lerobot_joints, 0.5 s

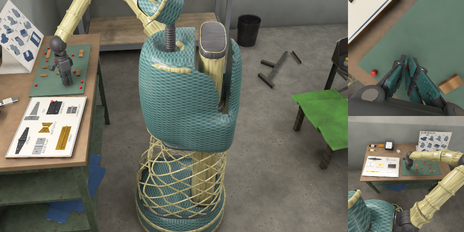R joints 138 35 30 120 -63 -52 15, 632 -203 36, -1 0 -100, 64 -77 0, 8. Torso joints 500. Base. Camera -41 1354 1208, 4 -74 -67, -100 -5 0
{"j1.pos": 138.1, "j2.pos": 34.5, "j3.pos": 30.3, "j4.pos": 120.1, "j5.pos": -63.3, "j6.pos": -51.8, "j7.pos": 15.2, "grip.pos": 7, "t1.pos": 500.4, "forward.pos": 0.0, "left.pos": 0.0, "turn_left.pos": 0.0}

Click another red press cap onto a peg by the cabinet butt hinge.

{"j1.pos": 140.6, "j2.pos": 33.4, "j3.pos": 33.2, "j4.pos": 120.8, "j5.pos": -60.0, "j6.pos": -54.4, "j7.pos": 16.2, "grip.pos": 4, "t1.pos": 499.6, "forward.pos": 0.0, "left.pos": 0.0, "turn_left.pos": 0.0}
